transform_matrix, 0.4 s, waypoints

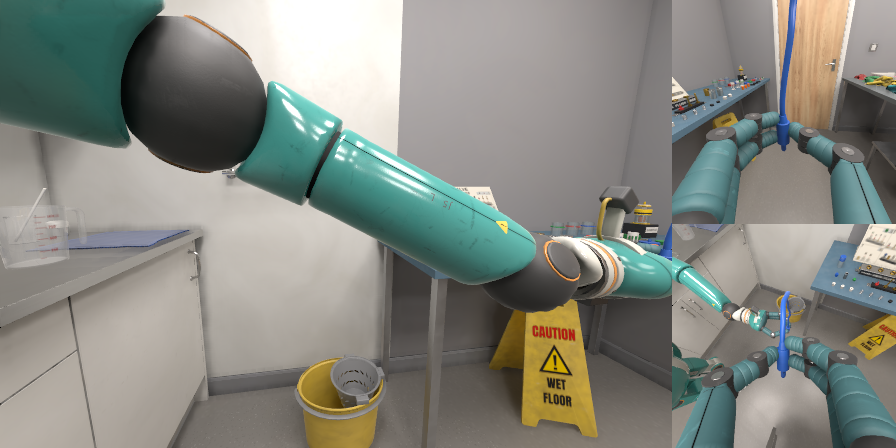R 436 -428 431, 45 54 -71, 77 -64 0, 6, tips 0 -14 144, 12 9 146, -12 11 146. L 552 -296 157, 50 -86 -6, -86 -50 -8, 7, tips 0 12 144, 12 -12 146, -12 -13 146. Base. Camera 200 22 243, 96 24 -14, 24 -97 0
right matrix: 0.459 0.768 0.447 0.436 0.547 -0.641 0.538 -0.428 0.700 -0.002 -0.714 0.431; gripper: 0.006; thumb: 0.000 -0.014 0.144; index: 0.012 0.009 0.146; middle: -0.012 0.011 0.146
left matrix: -0.035 -0.865 0.501 0.552 -0.092 -0.497 -0.863 -0.296 0.995 -0.077 -0.062 0.157; gripper: 0.007; thumb: 0.000 0.012 0.144; index: 0.012 -0.012 0.146; middle: -0.012 -0.013 0.146
base: 0.000 0.000 0.000

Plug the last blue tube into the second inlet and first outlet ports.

right matrix: 0.457 0.768 0.449 0.434 0.547 -0.641 0.539 -0.428 0.701 -0.001 -0.713 0.432; gripper: 0.000; thumb: 0.000 0.012 0.130; index: 0.012 -0.011 0.136; middle: -0.012 -0.010 0.136
left matrix: -0.037 -0.865 0.501 0.551 -0.092 -0.496 -0.863 -0.297 0.995 -0.078 -0.061 0.158; gripper: 0.000; thumb: 0.000 -0.014 0.129; index: 0.012 0.007 0.136; middle: -0.012 0.009 0.136
base: -0.034 -0.003 0.014
